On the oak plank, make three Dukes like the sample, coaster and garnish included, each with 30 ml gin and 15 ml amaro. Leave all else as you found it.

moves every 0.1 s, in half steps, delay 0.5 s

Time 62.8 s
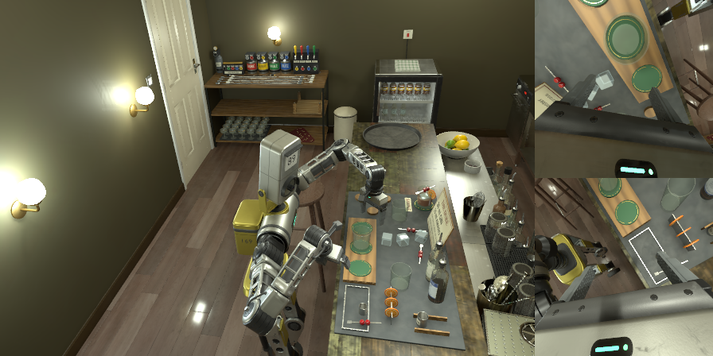C532 R534758515527587542584500446110e474751454 L588777595499600499446500584094e565733663

L575502565
L566500556
L551502544502500498500
L533500528
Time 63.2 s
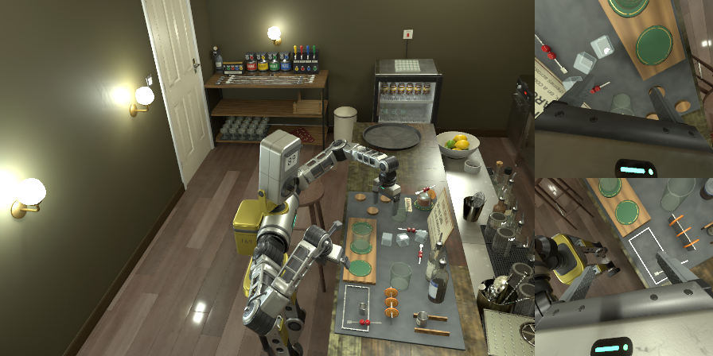C532 R534758515527587542584500446110e474752454 L605778610499600499446500584098e564736668

L518500516
L509500507
L506500503
hold
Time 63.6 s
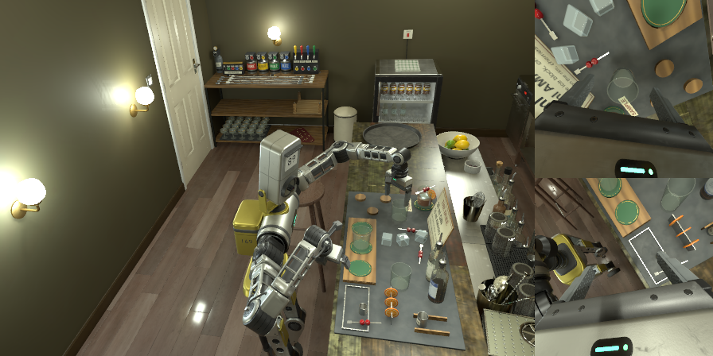C532 R534758515527587542584500446110e474752454 L620778624499600499446500584098e565738668

L500500500
hold
hold
L500522500
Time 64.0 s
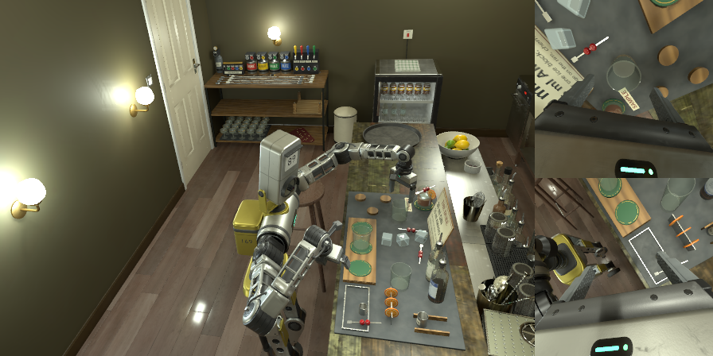C532 R534758515527587542584500446110e474752454 L625778628500600500446500584098e566739666

L500544502
L502556502
L502556502e501516510
L500552500
L500544500
